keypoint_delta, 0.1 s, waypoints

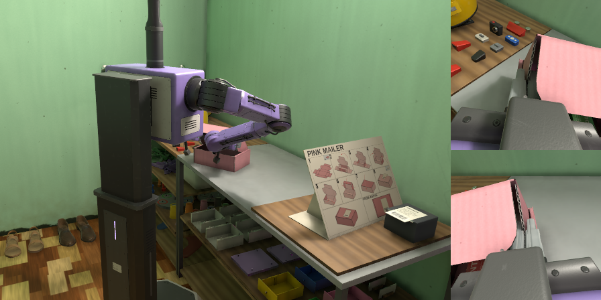R 78 522 1776, 51 29 81, 84 3 -54, 6. L -100 520 1885, 49 30 82, 86 -3 -50, 6. Base. Camera 649, 1 30 95, 100 -4 0

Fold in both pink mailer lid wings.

R502499500505502497495501503 L501501500494501504504501497 B500500500
